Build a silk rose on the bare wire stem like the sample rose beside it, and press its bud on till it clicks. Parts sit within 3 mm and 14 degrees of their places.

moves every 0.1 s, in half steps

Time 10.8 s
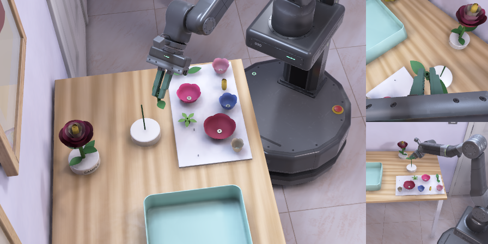C552 R474824526467573440413500549009e556736614

hold
hold
R484500499
R464502500
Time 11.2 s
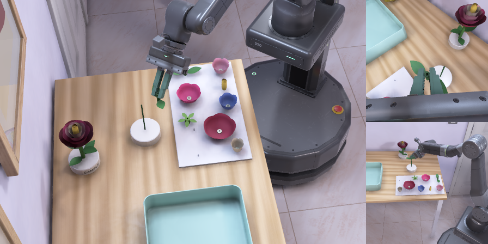C552 R473824526467573440413500549009e555736613

R452504499
R452502499
R464504500
R478508502
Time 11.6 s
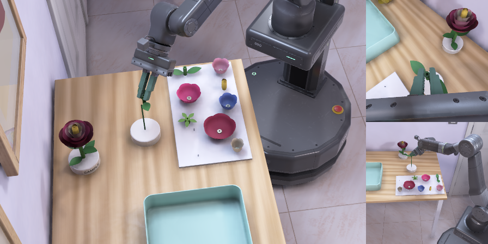C552 R463825526467573440413500549009e549740611

R491510502
R498510501
R501508502
R503504500
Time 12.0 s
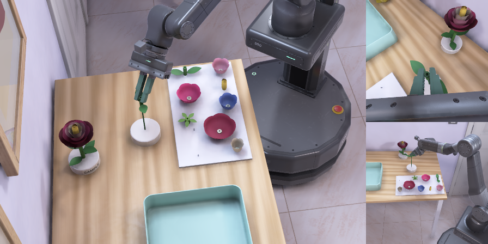C552 R461827526467573440413500549009e547741610

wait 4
R503496500
hold
hold
hold
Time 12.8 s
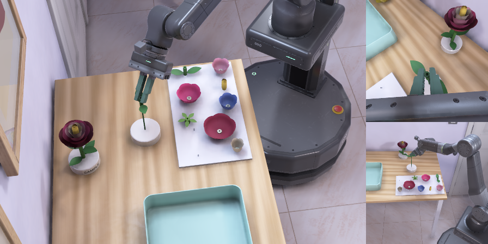C552 R461827525467573440413500549009e547741610

R504518502
R504540502
R503556500
R503560500
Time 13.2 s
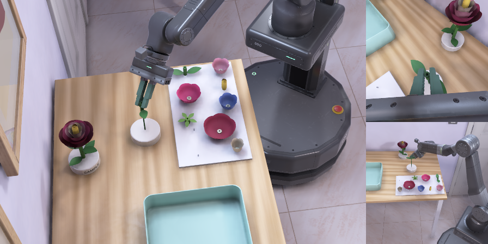C552 R461834525466573440413500549010e545743607

R504564502
R504564502
R504562502
R503556500
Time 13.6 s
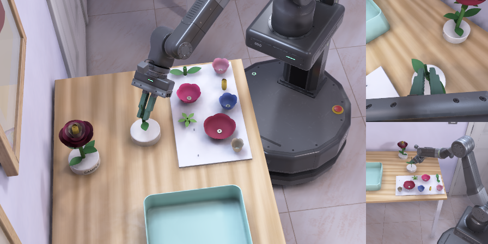C552 R461848525466573440413500549010e541747603

R504542502
R504526502500500500516
R504512502
hold
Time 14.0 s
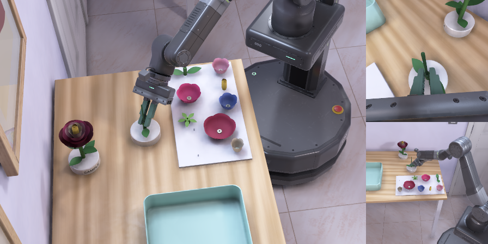C552 R461855526466573440413500549009e538750601

hold
hold
hold
hold
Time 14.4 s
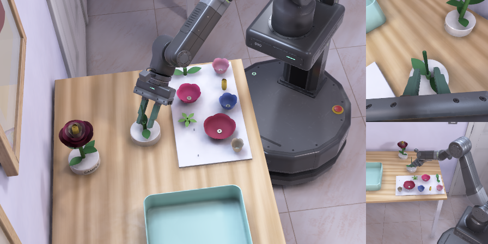C552 R462855525467573440413500549025e538750601

hold
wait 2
R500498500
hold
hold
